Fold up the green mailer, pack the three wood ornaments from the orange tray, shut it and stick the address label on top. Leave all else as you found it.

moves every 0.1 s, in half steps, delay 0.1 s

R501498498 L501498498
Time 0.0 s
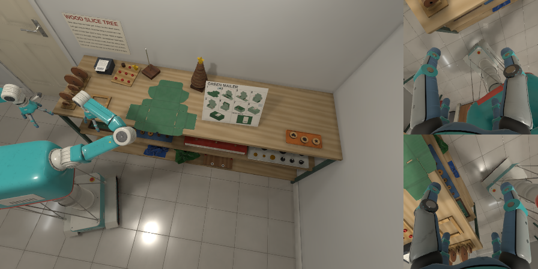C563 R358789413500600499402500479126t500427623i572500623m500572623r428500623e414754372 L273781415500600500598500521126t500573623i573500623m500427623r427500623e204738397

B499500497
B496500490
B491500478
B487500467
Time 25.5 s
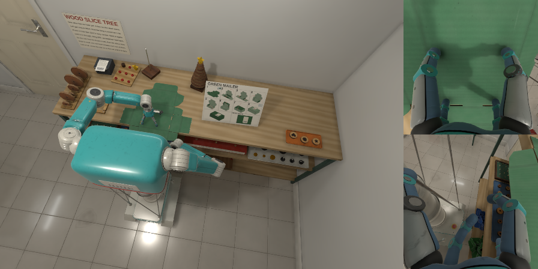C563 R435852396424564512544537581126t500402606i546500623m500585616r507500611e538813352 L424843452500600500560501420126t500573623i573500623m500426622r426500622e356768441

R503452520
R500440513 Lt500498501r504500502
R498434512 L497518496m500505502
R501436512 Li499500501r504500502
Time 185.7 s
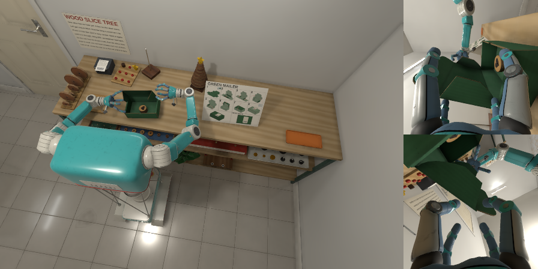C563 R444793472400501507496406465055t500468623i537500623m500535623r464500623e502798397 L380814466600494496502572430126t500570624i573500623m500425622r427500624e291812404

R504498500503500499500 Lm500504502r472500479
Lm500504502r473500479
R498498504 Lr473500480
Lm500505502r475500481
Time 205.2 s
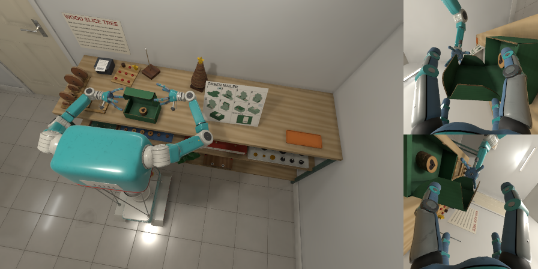C563 R444793463402513517499417556126t500427623i573500623m500573623r427500623e518793386 L377809467599503484487575435126t500573623i573500623m500427623r427500623e290806411

R494524472449508520500 L497488489505500503500
R493528474456506520500 L498488490504498500500
R491532479469504515500 L498488490504498500500
R488534484484504512500 L497488489505500503500
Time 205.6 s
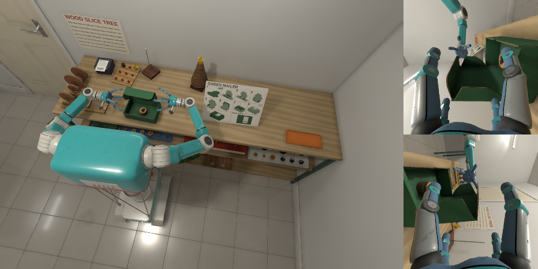C563 R442798458402507518510436576126t500427623i573500623m500573623r427500623e518797380 L377807465599504485487577437126t500573623i573500623m500427623r427500623e288806410

R486538488501502507500 L496490491505500503500
R482542491513500505500e478532491 L498490492504500500500
R480546491518498505500 L498488492504500500500
R480542494518500505500 L498488492504498502500
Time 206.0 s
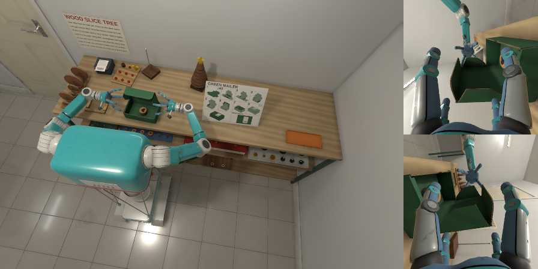C563 R438807457402500519514433573126t500427623i573500623m500573623r427500623e513805378 L376805464599506485486579440126t500573623i573500623m500427623r427500623e286805409

R487524495
R496506495 L500496496
hold
R501498498
R498498499
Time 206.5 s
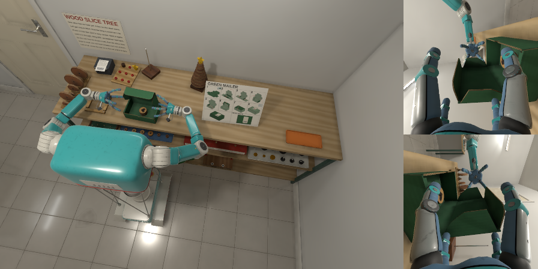C563 R437811456402498519515430569126t500427623i573500623m500573623r427500623e511808377 L376805463599507486486579441126t500573623i573500623m500427623r427500623e285805409

R496506500
R492512498
R495518497
R498520499
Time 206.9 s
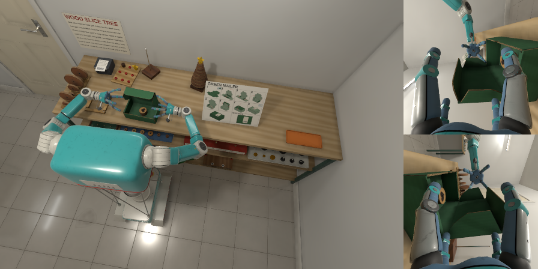C563 R436813456402498519515429569126t500428624i573500623m500573623r429500624e510809377 L376805463599507486486579441126t500573623i573500623m500427623r427500623e285805409

R501526498t500499499
R501532498t500497498
R500532500499500497500t500494497r494500497
Rt500491496r491500496
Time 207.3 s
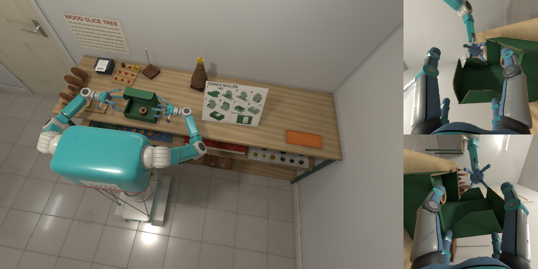C563 R436814456402497519516429569124t500436626i573500623m500573623r435500626e509810377 L376805463599507486486579441126t500573623i573500623m500427623r427500623e285805409

Rt500488496r488500496
Rt500486495r486500495
Rt500484494r484500494 L504498502500502500500
Rt500482494r483500493 L518500496502508501500e509494514
Rt500481493r481500492 L536500492501514503500
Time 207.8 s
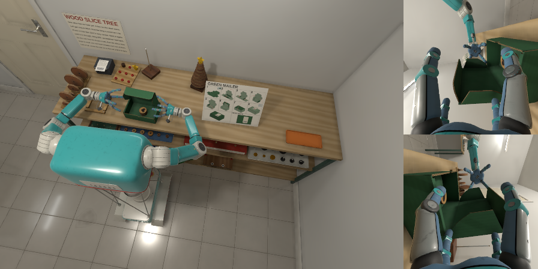C563 R436814456402497519516429569124t500436626i573500623m500573623r436500626e509810377 L377805462598507483485580442126t500573623i573500623m500427623r427500623e286804410

Rt500480491r480500491 L544500494499516502500
Rt500478490r478500490 L546498499499516502500
Rt500477489r477500489 L545496513501516503500r501500500
Rt500476488r475500488 L543494525501514503500
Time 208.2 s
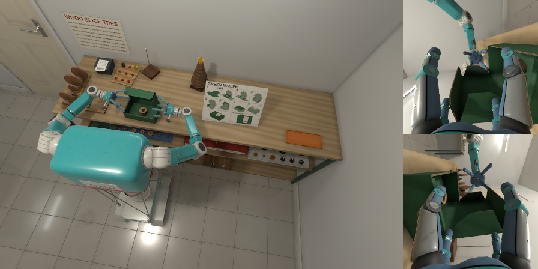C563 R436814456402497519516430569125t500435626i573500623m500573623r436500626e509810377 L387805462596509472476579444126t500573623i573500623m500427623r427500623e295803417

Rt500474487r474500487 L532494533500508500500
Rt500473486r473500486 L524494535r501500500
Rt500473485r472500485 L517494536
Rt500472484r472500484 L513494536r499500500
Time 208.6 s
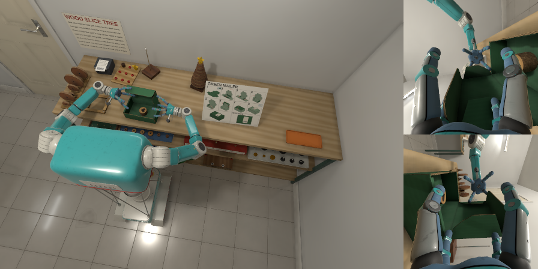C563 R436814456402496519516429569126t500433624i573500623m500573623r433500625e508810377 L393803469594509468474579445126t500573623i573500623m500427623r430500624e304799424

Rt500471484r471500483 L508496523
Rt500471484r471500483 L503498511r496500499
Rr471500483
Rr470500482 Lm500501501r494500498
Rt500472485 L501498498t500496500i495500500r499500498
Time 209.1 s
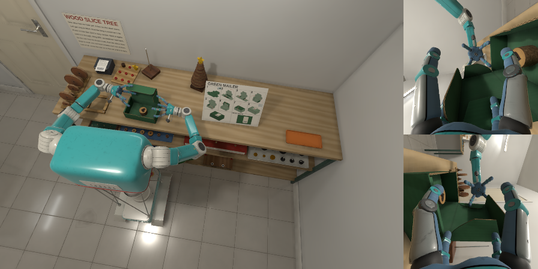C563 R436813457402496519516429569126t500432624i573500623m500573623r431500624e508810377 L393803471594509468474579445126t500573623i573500623m500427623r431500625e306798425

Rr470500481 L493500478t500488500i488500500r508500499
Rr470500481 L481500458t500488500r509500499e451518472
Rr470500480 L468496454500494500500t500490500i490500499m500501500r509500499e437518462
Rr471500481 L458492460498490499500t500493500i490500499r509500499e431518455
